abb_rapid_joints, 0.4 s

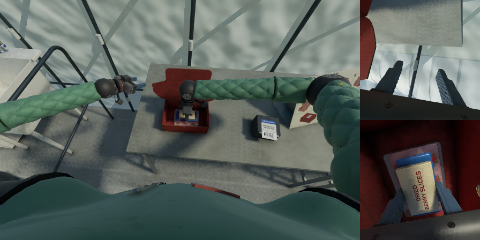R joints 63 30 -99 106 60 -76 -8, 611 -7 64, 0 0 -100, -100 1 0, 53. L joints 36 64 -66 115 23 -21 42, 729 265 183, 70 -50 -51, 58 82 -1, 60. Torso joints 910. Base. Head 3 60. Camera 131 8 832, 50 3 -87, 6 -100 0
T_ROB_R: MoveAbsJ [63.0,29.8,-98.8,106.2,60.2,-76.3,-7.8], vmax, fine, tool0;
T_ROB_R: g_MoveTo 53.4;
T_ROB_L: MoveAbsJ [36.2,63.9,-66.2,114.8,23.0,-21.4,41.7], vmax, fine, tool0;
T_ROB_L: g_MoveTo 59.9;
Set_torso [910.4];
Set_base [0.0,0.0,0.0];
Set_head [3.2,59.7];

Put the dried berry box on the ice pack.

T_ROB_R: g_MoveTo 79.2;
Set_head [3.1,59.6];
